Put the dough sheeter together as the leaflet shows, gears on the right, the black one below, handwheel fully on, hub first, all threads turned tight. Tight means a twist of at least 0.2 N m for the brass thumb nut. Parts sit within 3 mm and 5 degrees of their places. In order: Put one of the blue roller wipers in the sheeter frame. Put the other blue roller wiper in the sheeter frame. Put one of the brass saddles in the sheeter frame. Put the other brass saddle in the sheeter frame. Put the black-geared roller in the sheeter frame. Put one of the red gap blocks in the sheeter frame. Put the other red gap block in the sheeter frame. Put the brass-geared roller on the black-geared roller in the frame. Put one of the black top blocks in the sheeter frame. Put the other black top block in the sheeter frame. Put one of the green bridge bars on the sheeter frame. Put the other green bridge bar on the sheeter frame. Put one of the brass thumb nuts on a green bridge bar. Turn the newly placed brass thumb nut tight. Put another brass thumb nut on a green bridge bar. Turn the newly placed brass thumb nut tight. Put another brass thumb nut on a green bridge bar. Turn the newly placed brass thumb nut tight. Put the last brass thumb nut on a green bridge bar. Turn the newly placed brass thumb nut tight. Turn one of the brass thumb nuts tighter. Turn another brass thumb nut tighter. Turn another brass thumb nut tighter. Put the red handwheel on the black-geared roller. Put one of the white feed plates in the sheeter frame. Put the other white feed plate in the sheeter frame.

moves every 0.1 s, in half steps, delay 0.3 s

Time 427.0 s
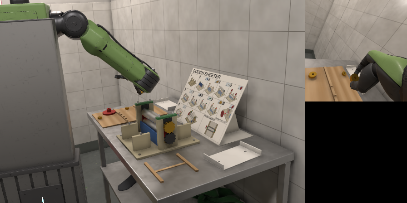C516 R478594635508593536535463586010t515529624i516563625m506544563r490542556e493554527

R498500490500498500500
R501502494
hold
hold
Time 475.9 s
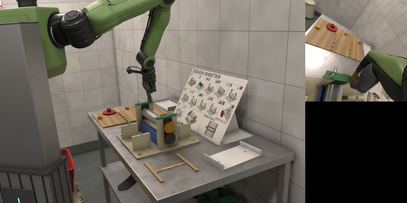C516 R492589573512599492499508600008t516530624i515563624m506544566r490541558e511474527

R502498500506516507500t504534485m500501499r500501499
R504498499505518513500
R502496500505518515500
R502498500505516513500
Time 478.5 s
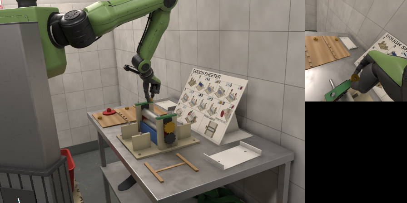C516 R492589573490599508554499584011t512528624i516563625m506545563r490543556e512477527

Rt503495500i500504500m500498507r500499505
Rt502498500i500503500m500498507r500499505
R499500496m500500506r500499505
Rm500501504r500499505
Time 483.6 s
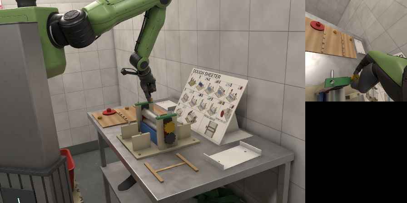C516 R491589574510599496521501598008t514530623i517562625m507544563r490543556e509475532

R512500498506518509500
R512500498506518509500t507532486
R512498498508518509500
R512500498508520507500
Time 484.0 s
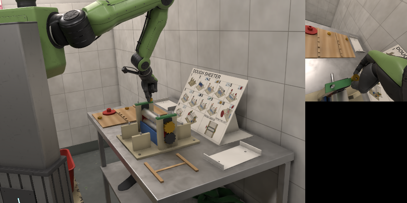C516 R491589574501600500534500594008t512531623i517562625m507544563r490543556e511476529

R512500498508520507500
R512500498508518507500t508532486
R511500496506516507500
R511500496505512505500
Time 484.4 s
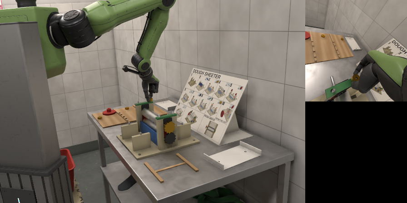C516 R491589574495600503544500590008t512530623i517562625m507544563r490543556e511477528

Rt510532486
hold
hold
R503500495500500500500
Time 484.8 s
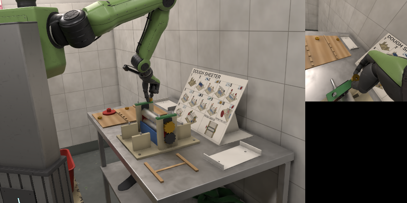C516 R491589574490599507554500584008t512530623i517562625m507544563r490543556e512477527

hold
hold
hold
Rt505520493i502481492
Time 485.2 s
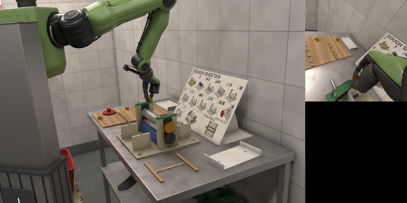C516 R491589574489599507553500585008t514531623i517562625m507544563r490543556e512477528

R509498496502502500500t501503499i500497499
R511498496503504497500t500499500i500501500
Rt500498500i500502500
Rt499499499i500503500
Rt499495499i500506500m500500502r500499501
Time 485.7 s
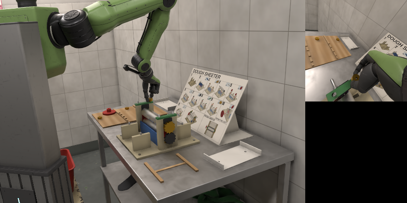C516 R491589574489599507553500585009t515530624i518563625m507544563r490543556e512477527

Rt499495500i499506500m500499506r500499505
Ri498504501m500498507r500499505
Rt500499501m499499507r500499506
Ri499501500m499500505r500499505
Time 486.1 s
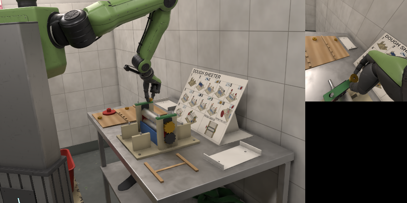C516 R493589573491599508555498584017t515524623i517568625m507544564r490542557e512477527

Rr500499504
hold
Rm500501501
Rr500500501
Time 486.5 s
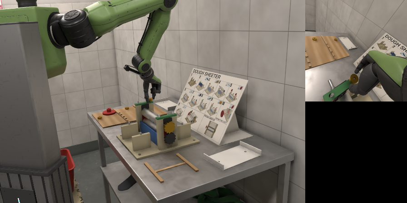C516 R493589573491599508555498584020t515522624i516571626m506543572r490541563e512477527

hold
Rm500500501
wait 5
R498500500495488497500
R496502501492478493500
R498502498492474493500
R498502498492472493500
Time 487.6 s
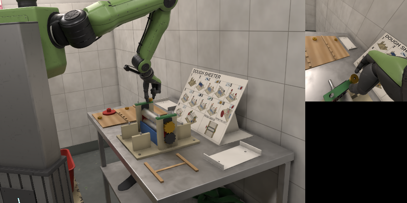C516 R493589574491599508554498584021t515522624i516572625m506543574r490540566e512477527

R498500498492472493500
R498500498492472493500
R498500498494474493500
R498498498494474493500
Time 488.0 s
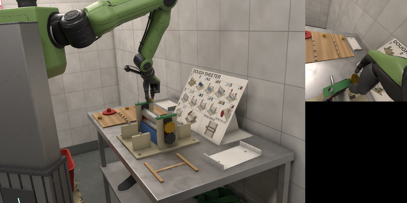C516 R492589574495600500538502593021t515522624i516572625m506543574r490540566e512477526

R498498498494472493500
R500498498494472493500
R500496500496472493500
R500496498497474495500
